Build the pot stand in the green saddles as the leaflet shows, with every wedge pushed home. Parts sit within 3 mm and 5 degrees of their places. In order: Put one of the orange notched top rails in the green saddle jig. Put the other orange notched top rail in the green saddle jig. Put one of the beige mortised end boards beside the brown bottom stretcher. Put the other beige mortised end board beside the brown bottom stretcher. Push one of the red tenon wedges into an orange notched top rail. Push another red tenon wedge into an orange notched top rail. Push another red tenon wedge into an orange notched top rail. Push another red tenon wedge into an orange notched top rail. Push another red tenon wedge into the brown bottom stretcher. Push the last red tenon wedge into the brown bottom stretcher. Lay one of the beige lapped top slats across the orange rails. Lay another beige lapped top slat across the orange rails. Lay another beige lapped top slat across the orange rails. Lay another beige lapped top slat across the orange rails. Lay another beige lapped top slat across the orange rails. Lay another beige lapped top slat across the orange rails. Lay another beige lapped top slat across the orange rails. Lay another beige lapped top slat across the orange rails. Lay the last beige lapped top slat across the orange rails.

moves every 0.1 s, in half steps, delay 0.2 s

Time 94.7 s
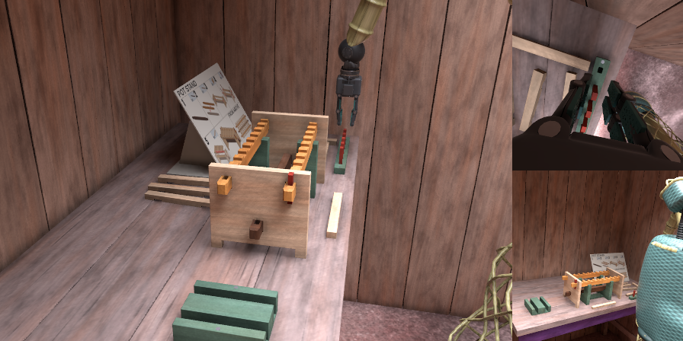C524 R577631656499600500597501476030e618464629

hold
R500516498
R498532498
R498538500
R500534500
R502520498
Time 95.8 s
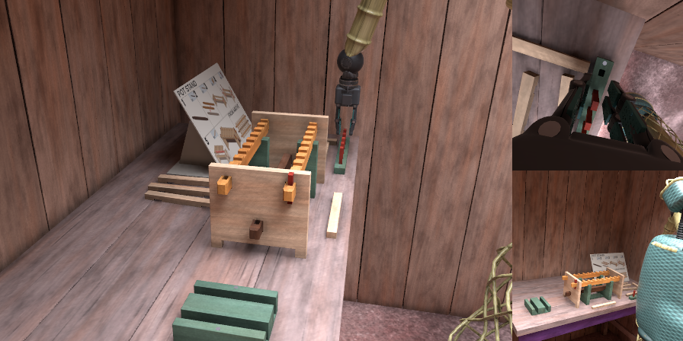C524 R576639656499600500597501476030e614470630

hold
R502498500
hold
hold
hold
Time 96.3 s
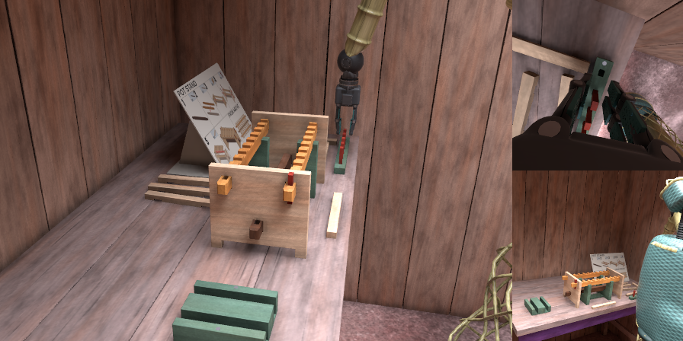C524 R576639656499600500597501476030e614470631

R500500498500500500470
hold
hold
hold
hold
hold
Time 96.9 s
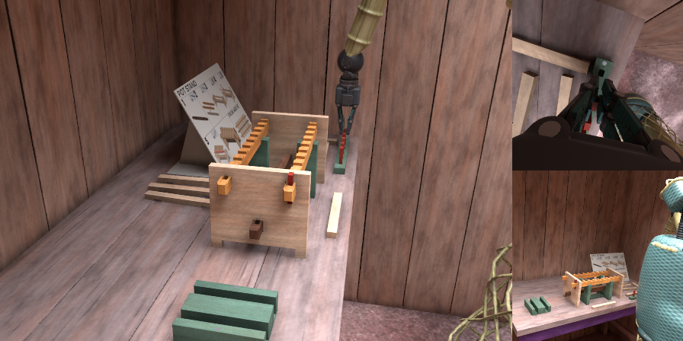C524 R576639656499600500597501476009e614470631

R500482498
R500454498e527468493
R497422492500496500500e540444482
R490396481500490500500
R478384464500482500500
R466388443500472500500
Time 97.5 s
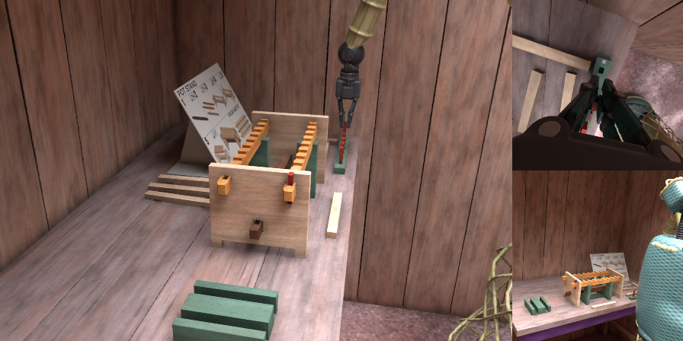C524 R576627655498600500598501478009e622459626

R457402430500464500500
R452418420498458500500e530452461
R449430415498454502500e527464471
R449442415498454502500e518472476
R449452415498456502500e510480481
